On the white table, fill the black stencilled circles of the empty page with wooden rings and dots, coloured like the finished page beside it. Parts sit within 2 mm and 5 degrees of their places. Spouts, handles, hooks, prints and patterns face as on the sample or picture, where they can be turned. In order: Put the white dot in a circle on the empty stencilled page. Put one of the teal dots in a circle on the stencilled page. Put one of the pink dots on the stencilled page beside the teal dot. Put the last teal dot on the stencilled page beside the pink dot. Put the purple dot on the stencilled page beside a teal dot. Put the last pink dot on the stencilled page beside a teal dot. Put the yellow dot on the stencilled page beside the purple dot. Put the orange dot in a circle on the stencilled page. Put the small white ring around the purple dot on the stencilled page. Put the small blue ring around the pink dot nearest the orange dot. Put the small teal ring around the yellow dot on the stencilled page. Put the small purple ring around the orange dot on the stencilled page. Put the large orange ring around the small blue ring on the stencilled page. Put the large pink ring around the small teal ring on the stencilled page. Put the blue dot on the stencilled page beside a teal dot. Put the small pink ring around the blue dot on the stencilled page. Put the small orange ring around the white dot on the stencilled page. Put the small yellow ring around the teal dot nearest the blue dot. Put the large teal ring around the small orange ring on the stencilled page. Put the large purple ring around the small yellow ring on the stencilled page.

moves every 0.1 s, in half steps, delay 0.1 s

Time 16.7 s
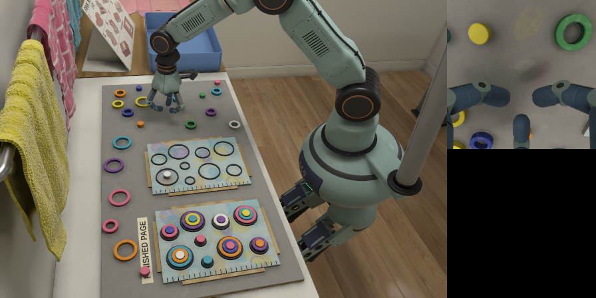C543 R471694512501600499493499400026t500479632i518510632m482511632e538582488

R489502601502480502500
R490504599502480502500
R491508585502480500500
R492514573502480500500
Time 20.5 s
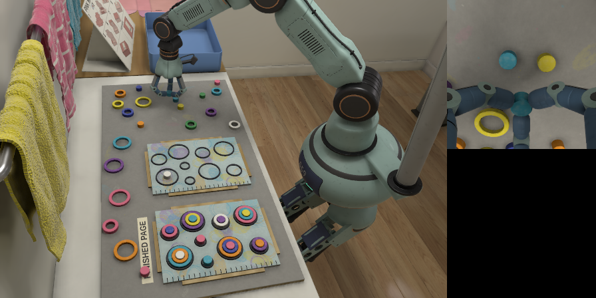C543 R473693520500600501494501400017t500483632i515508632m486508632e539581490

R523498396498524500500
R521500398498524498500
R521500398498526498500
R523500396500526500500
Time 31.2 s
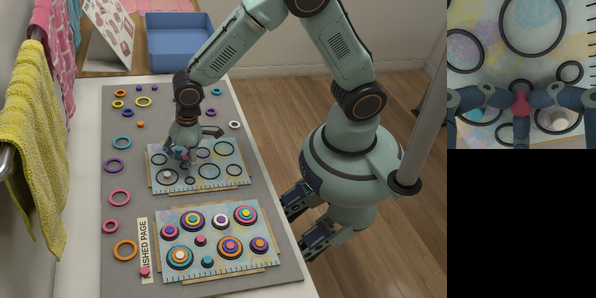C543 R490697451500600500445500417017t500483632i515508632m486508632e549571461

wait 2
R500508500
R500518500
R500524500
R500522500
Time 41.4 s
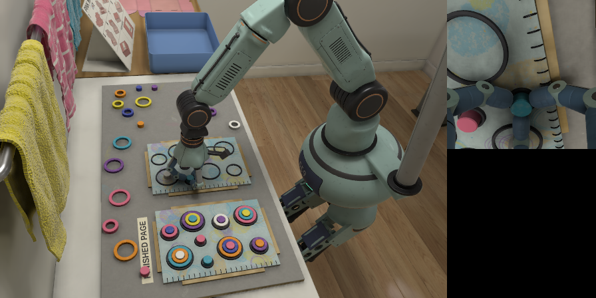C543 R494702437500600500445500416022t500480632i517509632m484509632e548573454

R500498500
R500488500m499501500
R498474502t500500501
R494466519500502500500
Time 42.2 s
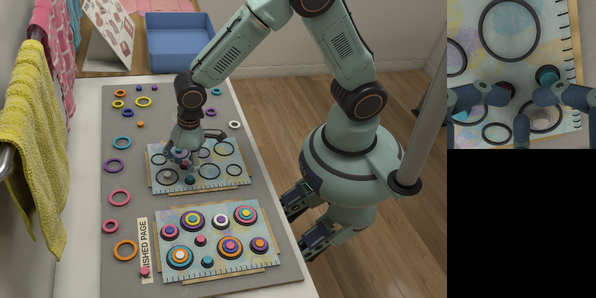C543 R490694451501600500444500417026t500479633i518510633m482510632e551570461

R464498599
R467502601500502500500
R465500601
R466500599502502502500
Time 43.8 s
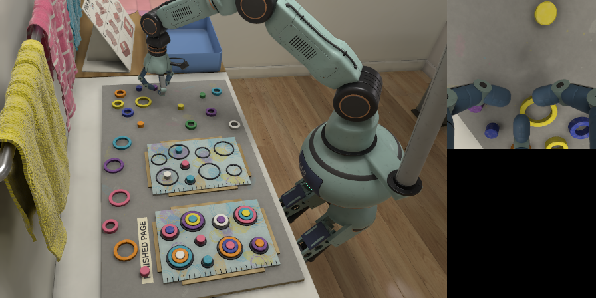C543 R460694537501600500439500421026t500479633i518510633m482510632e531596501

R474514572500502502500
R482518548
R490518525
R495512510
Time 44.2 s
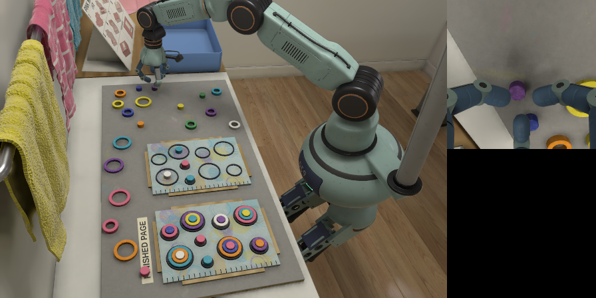C543 R456698549501600499438500422026t500479633i518510633m482510632e528607508

hold
hold
hold
R500508500
R502518500
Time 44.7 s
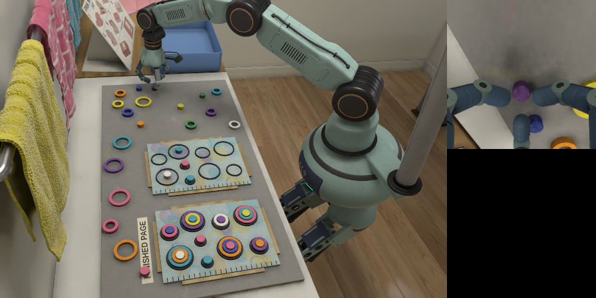C543 R456698549500600500438500422026t500479633i518510633m482510632e528608508

R502524500
R500522500
R500518500
R500510500
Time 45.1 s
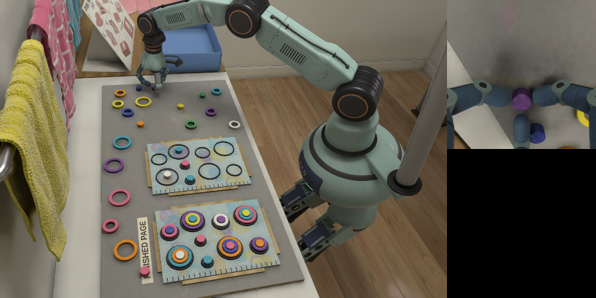C543 R456703549500600500438500422026t500479633i518510633m482510632e527610509

R500504500
hold
hold
Rt500505500i495497500m504498501
hold
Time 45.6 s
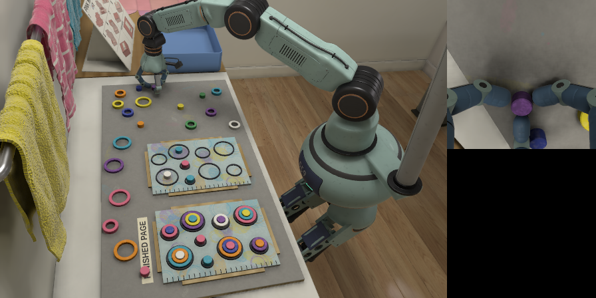C543 R456704549500600500438500422026t500479633i518510633m482510632e527610509

Rt500505500
Rt500501500m505497500
Rt500501499i497498498m503498498
Rt500503497i494497495m505497495
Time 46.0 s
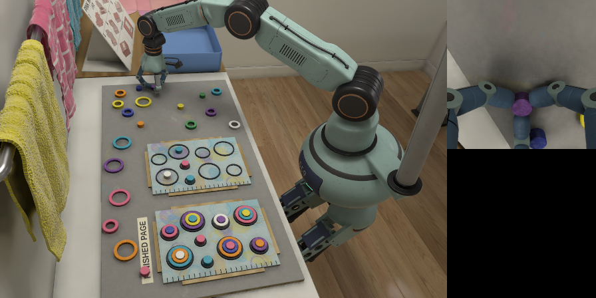C543 R456704549500600500438500422018t500483633i515508634m485509634e527610509

Rt500502497i495498496m503498496
R500496500t500502498
R500488498i496499498m503498498
R503472494
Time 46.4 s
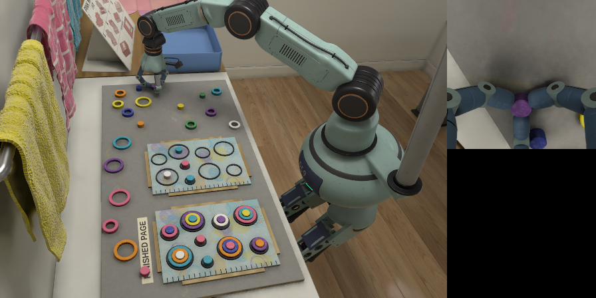C543 R456703549500600500438500422017t500483632i514508632m485508632e527609508

R509460485
R523456460
R537460435500498500500
R547472416i497498498
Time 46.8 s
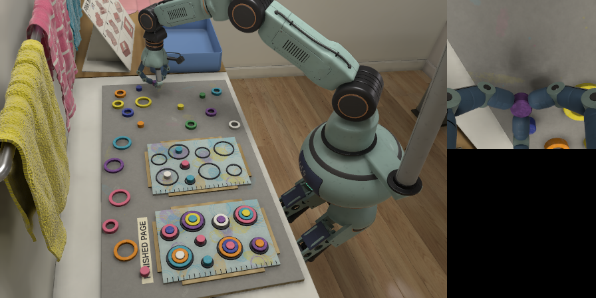C543 R460695543500600500438500422017t500483632i514508632m485508632e531596502

R552488407500498498500i496497498m505498498
R554498403500496498500t500503499
R556500403
R556498403i495497497
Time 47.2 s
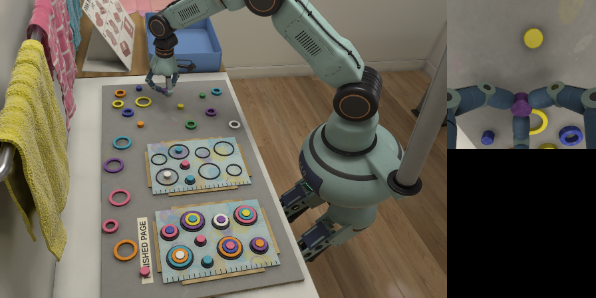C543 R471693523500600501440500420017t500483632i515508632m486508632e539581490

R556500403498498498500
R554500403498496498500
R554500403
R554500405500498500500
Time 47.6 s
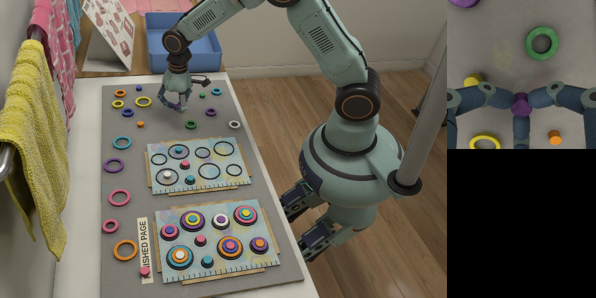C543 R483693502500600500441500419017t500483632i515507632m486508632e547572480

R554500403500498500500
R554500403498496498500
R552502407
R547506416498498500500
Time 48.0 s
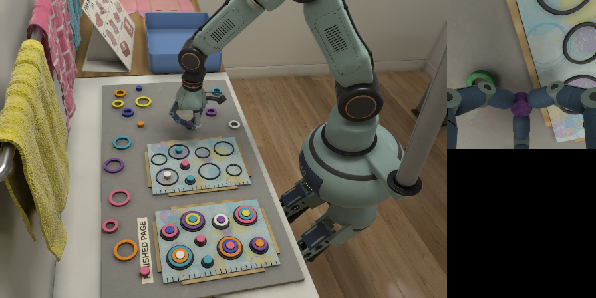C543 R494693481500600500443500418017t500483632i515507632m486508632e555566471

R540510428498498500500
R528516451
R516520473500498498500
R505514488
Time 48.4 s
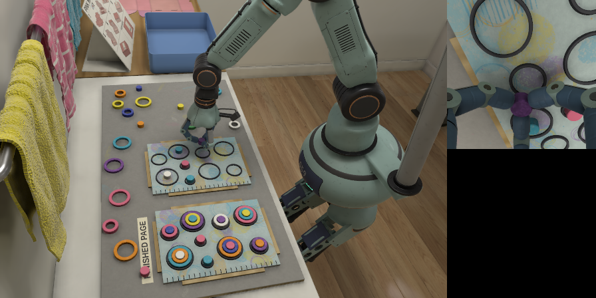C543 R502695467500600500444500417017t500483632i515507632m486508632e557565467

hold
R500500500
hold
hold
R500510502
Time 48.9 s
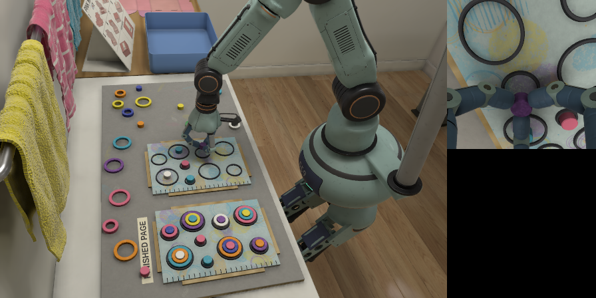C543 R502697466500600500444500417017t500483632i515507632m486508632e556565466

R502518502
R500522502
R500522500
R500518500
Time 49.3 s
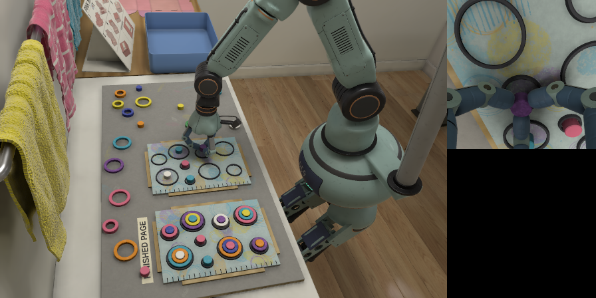C543 R502700467500600500444500417017t500483632i515507632m486508632e553567466

R500510500
R500504500
hold
hold
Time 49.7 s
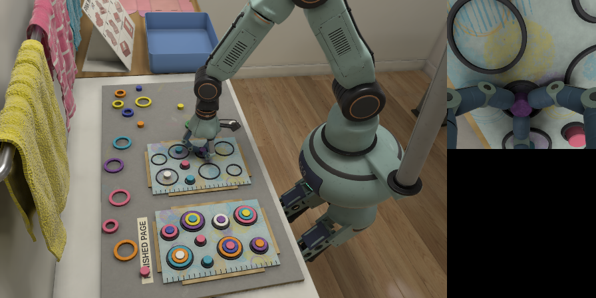C543 R502702466500600500444500417017t500483632i515507632m486508632e552568466

Rt500502499i497499499m502498499
Rt500501500i499500500m501500500
Rt500498500i502501500m498501500
R500500500t500496500i503502500m497502500
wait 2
Ri502501500
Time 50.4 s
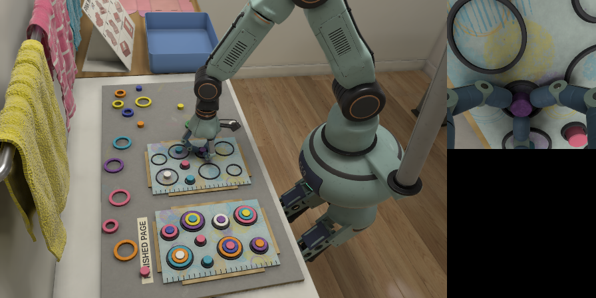C543 R502702467500600500444500417024t500479632i517509632m483510632e552568466

hold
R500494500
R500480500
R497470490
R492464473500498500500
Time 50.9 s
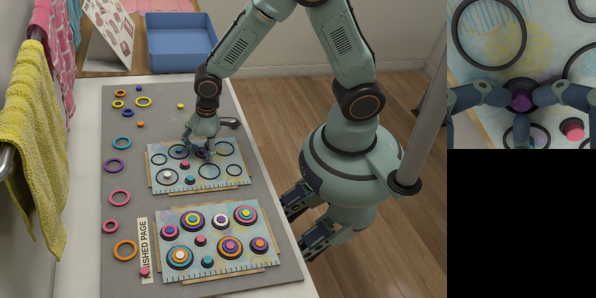C543 R502698466500600500444500417025t500479632i519510633m482510633e555566466

R485470447500496500500
R477480422500494500500
R472490406498492500500
R470496402498492500500
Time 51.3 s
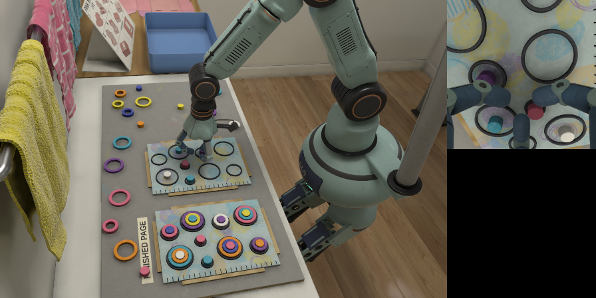C543 R498694451500600500448500415025t500479632i519510633m482510633e555566461

R470500402498494500500
R470500402500494500500
R471500400500492500500
R471500400498492500500
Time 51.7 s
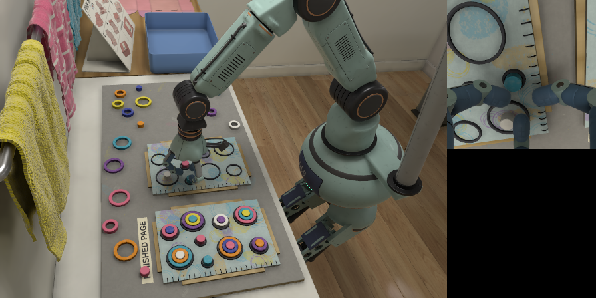C543 R491694429500600501453501412025t500479632i519510633m482510633e551572452

R470500402498494500500
R469500400498494500500
R469500400498492500500
R469500400498492500500
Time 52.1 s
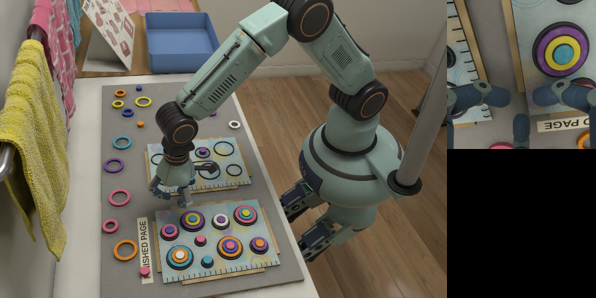C543 R484694407501600501457501410025t500479632i519510633m482510633e546580442

R470500402498494502500
R470500402498494502500
R471502400498492500500
R471502400498492500500
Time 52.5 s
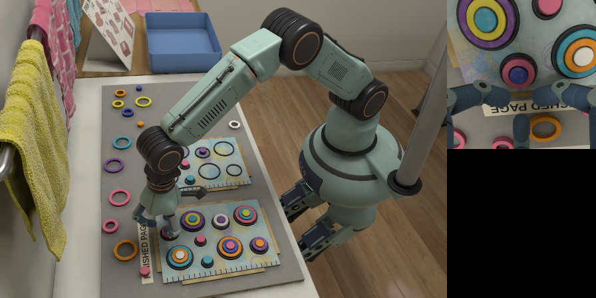C543 R478694386501600500462501407025t500479632i519510633m482510633e541592431

R472506408498494500500
R475510422500494500500
R481516441500494502500
R489520463498494502500
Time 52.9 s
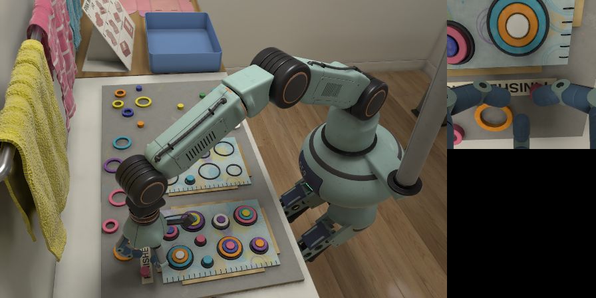C543 R473696369501600501466501406025t500479632i519510633m482510633e538608421

R494516480
hold
hold
hold
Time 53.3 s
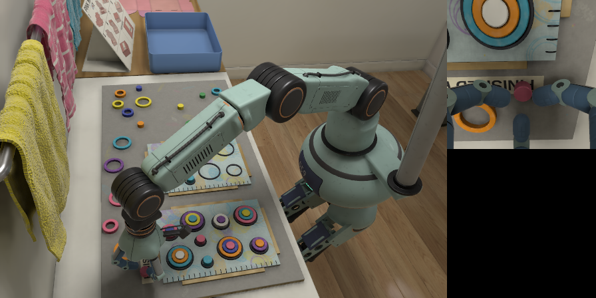C543 R472698367500600500468500405025t500479632i519510633m482510633e537611420

hold
R500510498
R500520496
R500524498
R500522500
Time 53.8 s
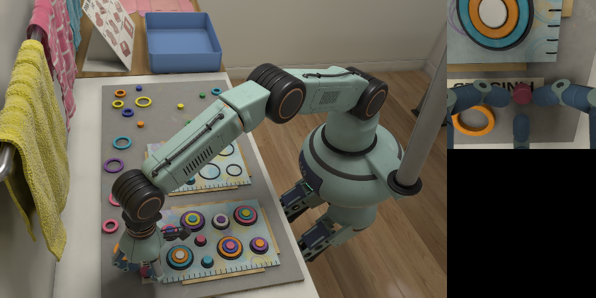C543 R472701366500600500468500405025t500479632i519510633m482510633e537613419

R500516500
R500510500
hold
R500502500
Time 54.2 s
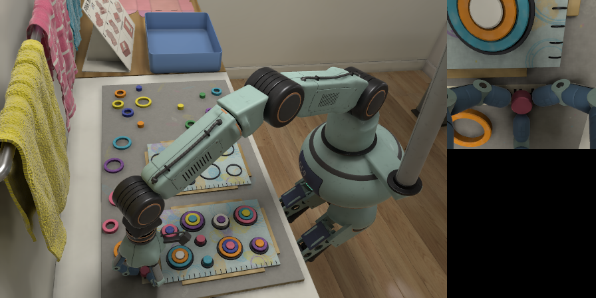C543 R472704366500600500468500405025t500479632i519510633m482510633e536614419

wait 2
Rt500505500i495498500m504498500
hold
Rm504498500
Rt500501500
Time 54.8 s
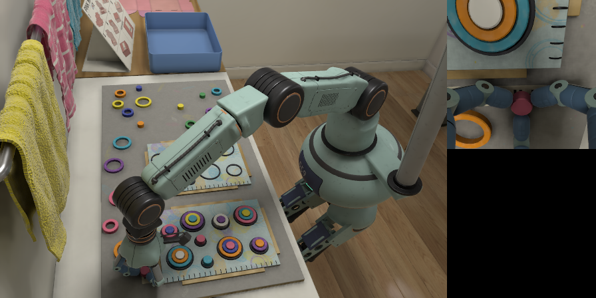C543 R472704366500600500468500405019t500483632i515509633m485509633e536614419

Rt500500499i497499498m503498498
Rt500503498i495497496m505497496
R500498500i494497496
R500494500t500504498m506497497
R500482502
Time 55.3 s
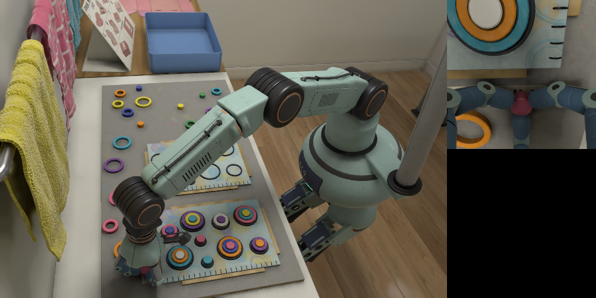C543 R472704366500600500468500405017t500483632i515508632m486508632e536614419

R503466508500502500500
R510456525500504500500m505497497
R523456552500506500500
R532466574500508500500
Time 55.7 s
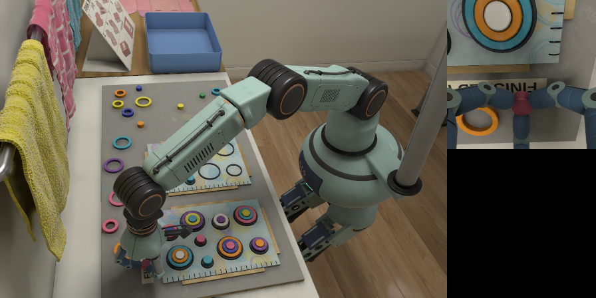C543 R474696370500600500466500406017t500484632i514508632m486508632e539603423

R540480589500508500500
R542492597502508498500
R542498597502508498500
R542500597502508498500
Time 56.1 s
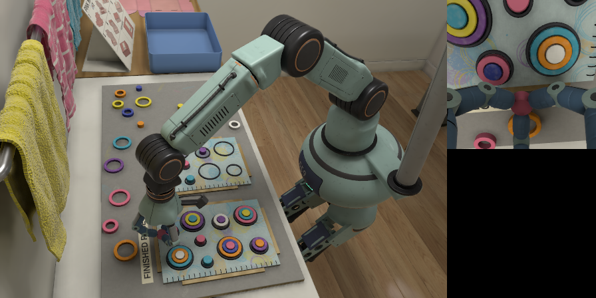C543 R482693389500600500460500408017t500484632i514508632m486508632e545584435

R542500595502508500500
R542500595502508500500
R543500599500508498500
R542500597500508498500
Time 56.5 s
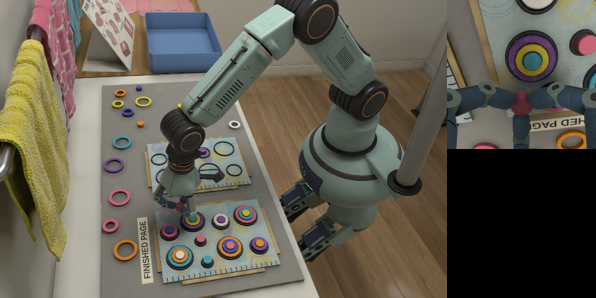C543 R491692410500600500455499411017t500484632i514508632m486508632e551573446

R542500595502508500500i496497498
R542502597502508500500
R542502597502508498500
R540504589502506498500
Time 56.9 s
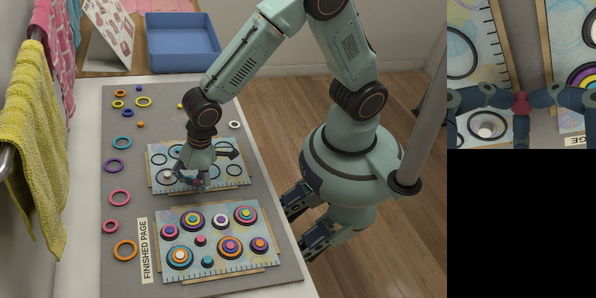C543 R501693431500600499449499414017t500484632i515508632m486508632e558566455

R533508577502506500500
R525514558502508500500
R515518535
R508516517
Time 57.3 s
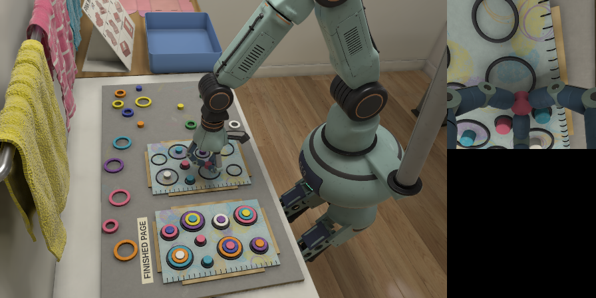C543 R507695446500600500445500416017t500483632i515508632m486508632e560564460

R503510506500502500500
hold
hold
hold
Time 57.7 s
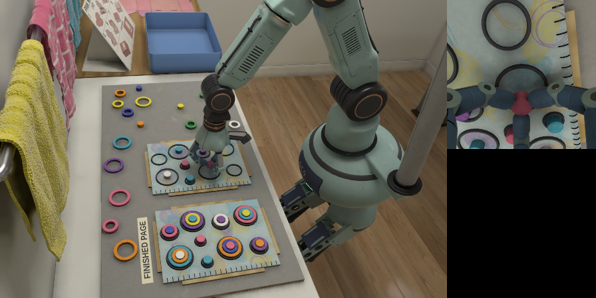C543 R508697447500600500444500417017t500484632i515508632m486508632e559564460

R500508500
R500516500
R498520500
R498520500
R500516500
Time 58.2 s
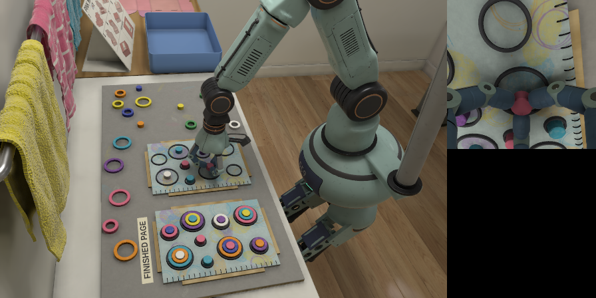C543 R508700447500600500444500417017t500484632i515508632m486508632e556566459

R500510500
hold
hold
hold
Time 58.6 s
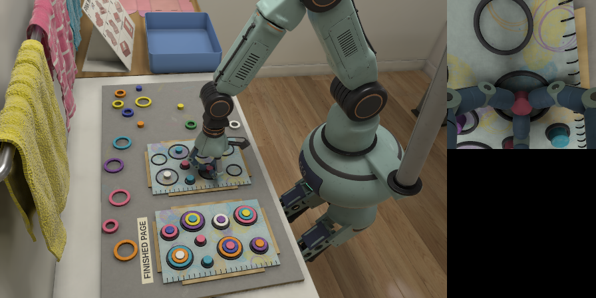C543 R508702447500600500444500417017t500484632i515508632m486508632e555567459

Rt500502499i498498499m502499499
Rt500501500i499500500m501500500
Rt500498500i502501500m498501500
Rt500496500i503502500m497502500
hold
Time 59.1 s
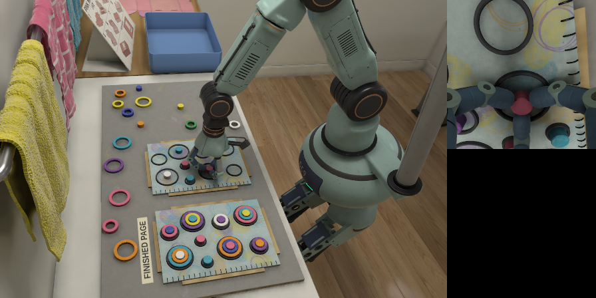C543 R508702447500600500444500417021t500482632i517509633m484509633e555567459

Rt500498500m498501500
hold
Rm499500500
R500492500t500499500
R500480500
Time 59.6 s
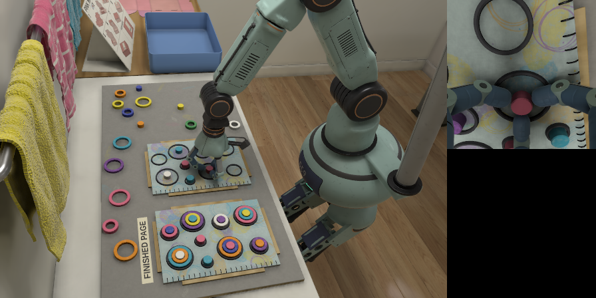C543 R508702447500600500444500417025t500480632i518510633m482510633e556566459

R497470510i500501500
R490466527
R482472552
R474484574
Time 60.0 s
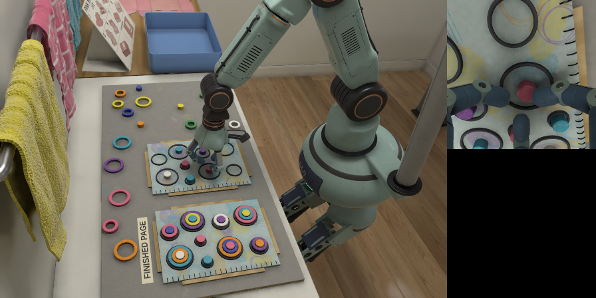C543 R506695451500600499444499417026t500479632i518511633m482510633e560563462

R469492589502500500500
R468498595
R466500595
R466500595
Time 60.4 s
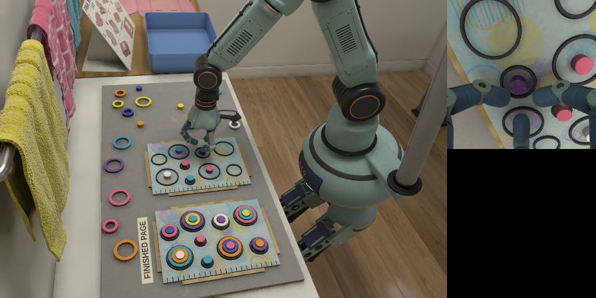C543 R500694471500600499444500417026t500479632i518511633m482510633e556565469

R466500595
R466500595
R468502595
R468500597
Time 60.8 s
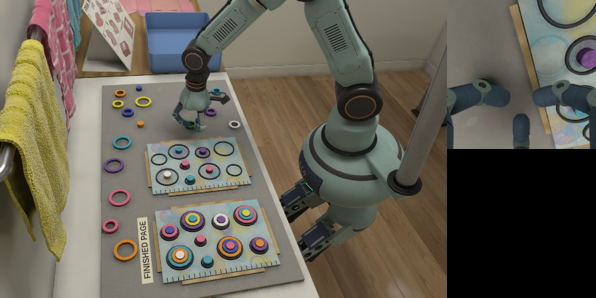C543 R492694492500600499444499417026t500479632i518511633m482510633e551569478

R466500593
R466502595502500500500
R469506587
R474510574
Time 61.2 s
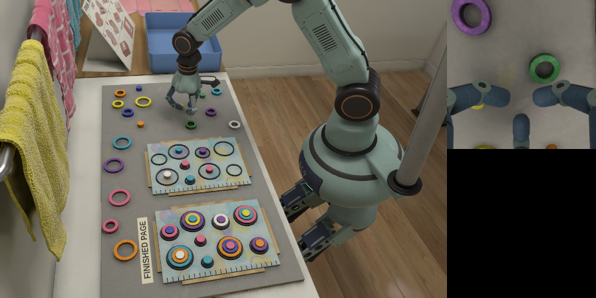C543 R486694512501600499444500417026t500479632i518511633m482510633e545575487

R483516554
R489520531
R493516517
hold
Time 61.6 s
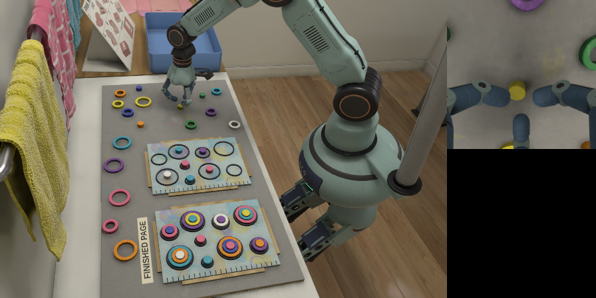C543 R482698523501600499445500417026t500479632i518511633m482510633e541579492

R500502500
hold
hold
R500510500
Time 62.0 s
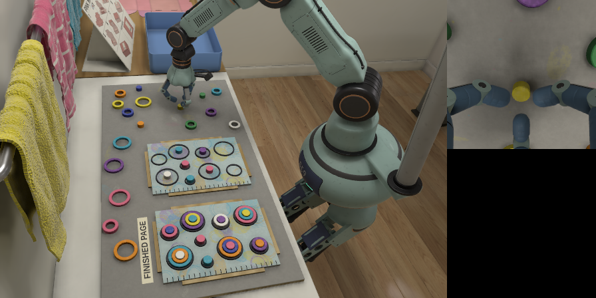C543 R482698523500600500444500417026t500479632i518511633m482510633e541579492

R500518500
R500524500
R500522500
R500516500
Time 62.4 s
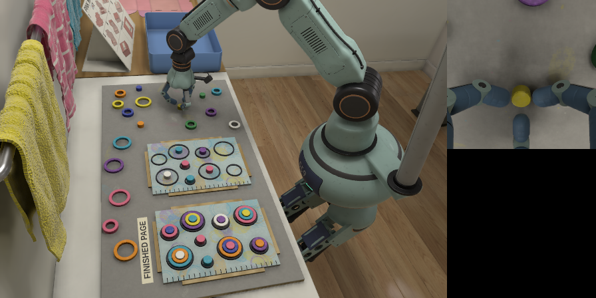C543 R482702523501600500444500417026t500479632i518511633m482510633e539582492

R500510500
R500506500
hold
hold
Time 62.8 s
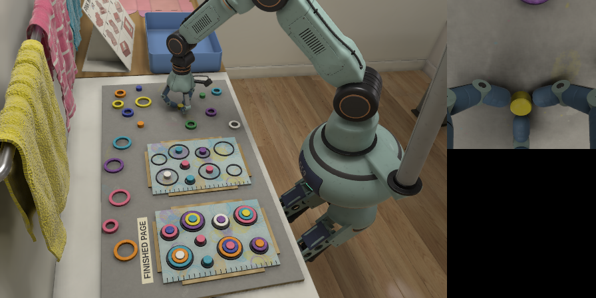C543 R482704523500600500444500417026t500479632i518511633m482510633e539582493

hold
Rt500505501i496497500m504498500
hold
Ri496497500m504498500
Rt500504500i495497500m505497500
